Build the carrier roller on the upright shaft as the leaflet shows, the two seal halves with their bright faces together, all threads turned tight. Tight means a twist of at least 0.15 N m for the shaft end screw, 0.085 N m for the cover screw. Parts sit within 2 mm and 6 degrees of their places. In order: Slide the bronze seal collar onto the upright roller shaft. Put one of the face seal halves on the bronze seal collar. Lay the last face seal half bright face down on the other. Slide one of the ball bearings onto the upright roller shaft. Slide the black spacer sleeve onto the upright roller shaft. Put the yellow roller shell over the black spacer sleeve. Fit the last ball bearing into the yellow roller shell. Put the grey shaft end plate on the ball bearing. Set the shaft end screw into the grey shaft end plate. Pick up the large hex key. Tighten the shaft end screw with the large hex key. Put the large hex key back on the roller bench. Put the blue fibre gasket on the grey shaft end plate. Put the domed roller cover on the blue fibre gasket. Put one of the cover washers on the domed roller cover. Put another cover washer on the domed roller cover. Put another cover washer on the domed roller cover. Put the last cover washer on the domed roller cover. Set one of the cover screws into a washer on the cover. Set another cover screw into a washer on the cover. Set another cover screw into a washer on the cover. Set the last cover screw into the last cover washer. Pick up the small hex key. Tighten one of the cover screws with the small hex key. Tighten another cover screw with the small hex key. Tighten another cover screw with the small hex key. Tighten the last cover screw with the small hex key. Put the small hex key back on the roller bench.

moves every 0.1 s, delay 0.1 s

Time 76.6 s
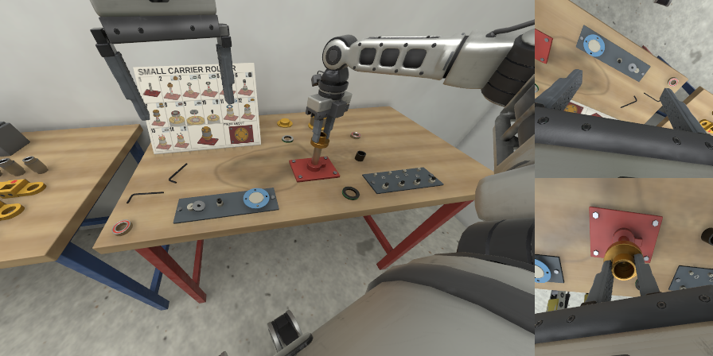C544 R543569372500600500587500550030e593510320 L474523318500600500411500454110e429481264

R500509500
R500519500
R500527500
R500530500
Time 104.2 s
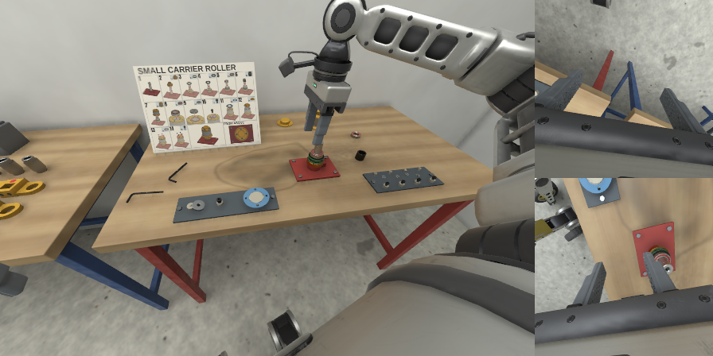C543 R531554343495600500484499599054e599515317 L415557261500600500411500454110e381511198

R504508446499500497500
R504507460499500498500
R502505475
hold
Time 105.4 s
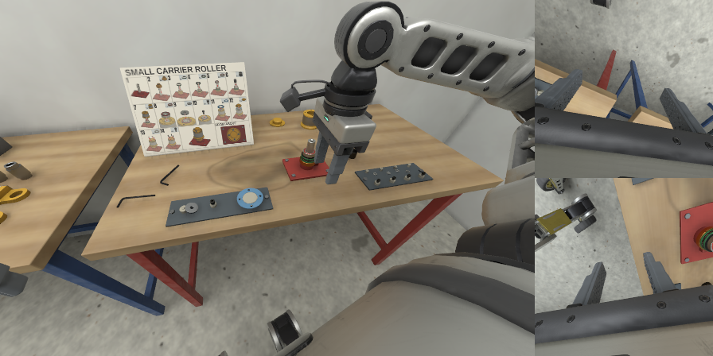C543 R533557322500600500484500599054e603516314 L415557261500600500411500454110e381511198

B500500436
B500500430
B500500427
R501500500500501499500 B500500428
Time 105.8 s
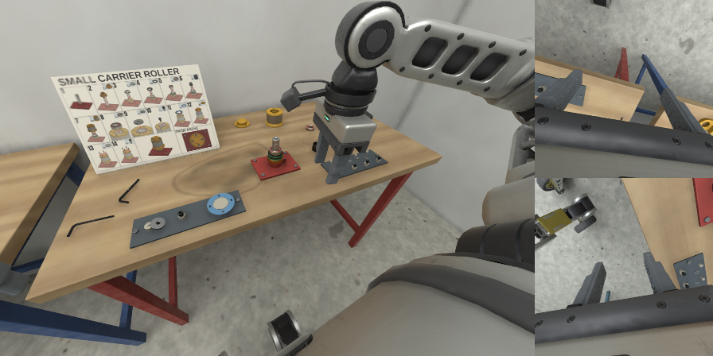C543 R533557322499600500484500599054e603516313 L415557261500600500411500454110e381511198

B500500431
R500500500500500500500 B500500438
B500500448
B500500460
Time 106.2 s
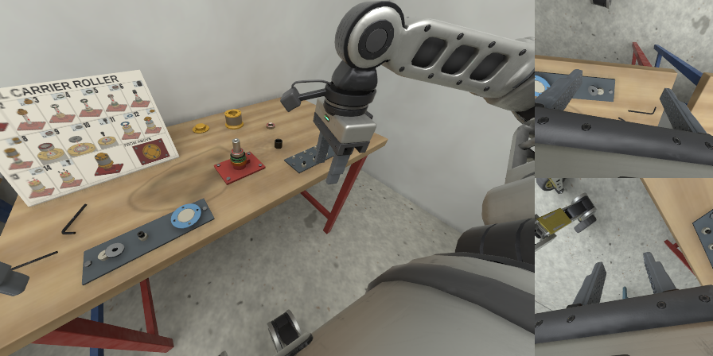C544 R533557322500600500484500599054e603516313 L415557261500600500411500454110e381511198

R499500500 B500500473
B501500488
R498500500 L499500499 B507500498
B520500502
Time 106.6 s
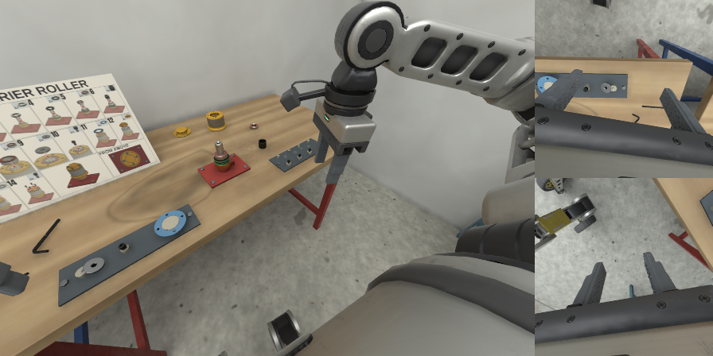C543 R532557322500600500484500599054e603516314 L415557261500600500411500454110e381511198

B536500501
B549500501
B556500500
B558500500
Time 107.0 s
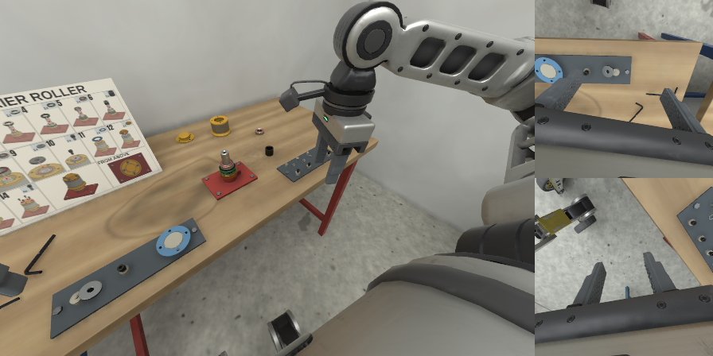C543 R532557322500600500484500599054e603516314 L415557261500600500411500454110e381511197

B554500501
B547500501
B535500500
B520500500
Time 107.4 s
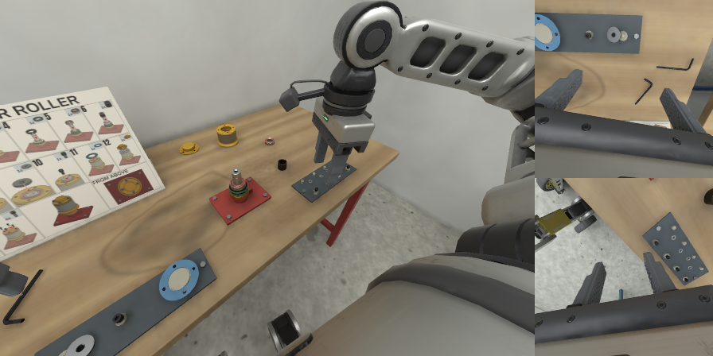C544 R533557322500600500484500599054e603516313 L415557261500600500411500454110e382511197

B505500503
B498500514
B498500531
R499500501500499500500 B500500547
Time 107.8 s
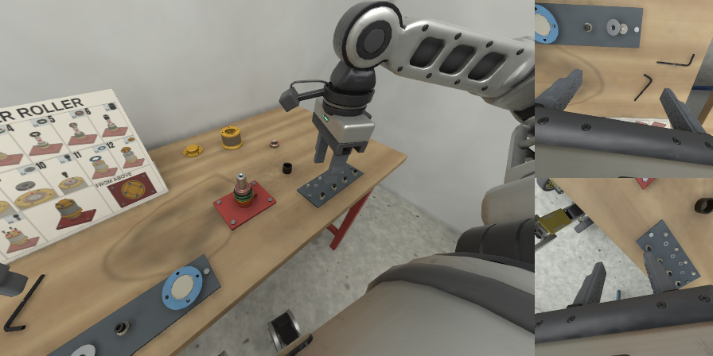C543 R532557322500600500484500599054e603516314 L415557261500600500411500454110e381511198

L499500500 B501500559
B500500566
L500500499 B500500568
B500500566
